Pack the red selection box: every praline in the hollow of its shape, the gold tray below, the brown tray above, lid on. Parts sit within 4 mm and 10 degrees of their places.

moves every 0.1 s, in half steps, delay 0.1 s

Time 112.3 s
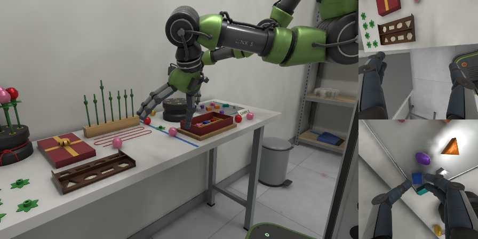C518 R517575554501600496529496404025t500479645i512521647m488521647e590487497 L488547392456590501578539549126t500575645i512426647m488426647e585498378

R500522500
R500516500
hold
hold
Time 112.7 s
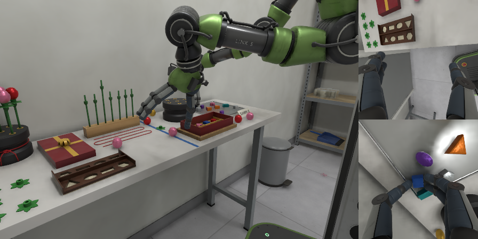C518 R517578555501600496528496404025t500479645i512520647m488521647e588486498 L488547392456590501578539549126t500575645i512426647m488426647e585498378

hold
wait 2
R502500498t500505500i500494500m500494500
hold
Rt500505500i500494500m500494500
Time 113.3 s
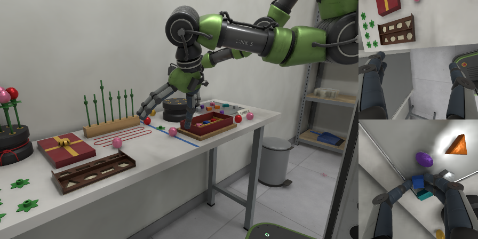C518 R517579554501600496528496404021t500481646i512518647m488518647e588486498 L488547392456590501578539549126t500575645i512426647m488426647e585498378

Rt500502499i500498499m500498499
Rt500506498i500496498m500496498
hold
R502490500t500507498i500494498m500495498
R502476500
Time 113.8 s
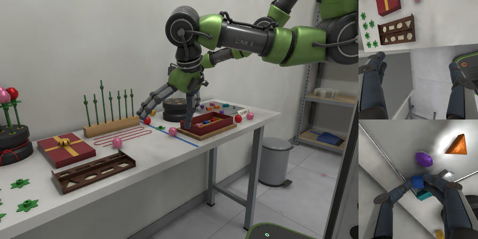C518 R517579554501600496528496404019t500481646i512517647m488517647e588486498 L488547392456590501578539549126t500575645i512426647m488426647e585498378

R502452500
R502430498
R502410488500504500500
R506396469500510500500
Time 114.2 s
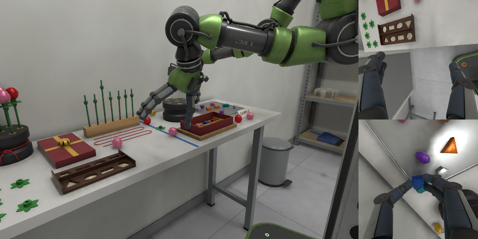C518 R517571554501600496528496404019t500481646i512517647m488517647e591488496 L488547392456590501578539549126t500575645i512426647m488426647e585498378

R508400440500520500500
R512424410500532500500
R516456383500542500500
R516480369500546500500
